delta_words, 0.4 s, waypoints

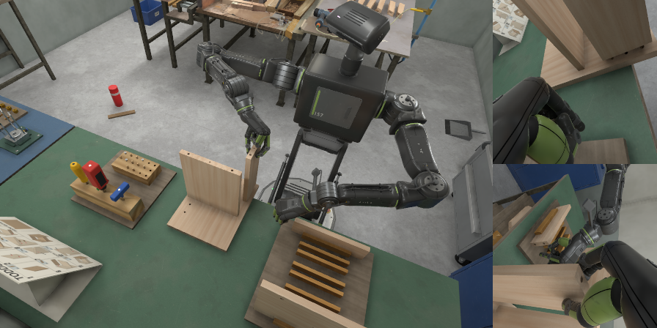R 65 700 633, -18 84 -52, 92 -5 -40, 18, tips 13 31 124, 24 64 126, 7 64 126, -10 43 55, -22 42 51. L 183 886 491, 0 100 4, 100 1 -6, 0, tips 21 -44 80, 17 -48 125, 6 -43 74, -10 -40 66, -22 -39 59. Base. Camera 1778, 4 77 64, 100 -6 0

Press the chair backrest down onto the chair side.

R right 1 up 7 away 1 tipaway 0 open 25t501487500i500512500m500512500r500497507l501498506 L right 0t501500500i500500500m500500500r500500501l500500500 B500500500
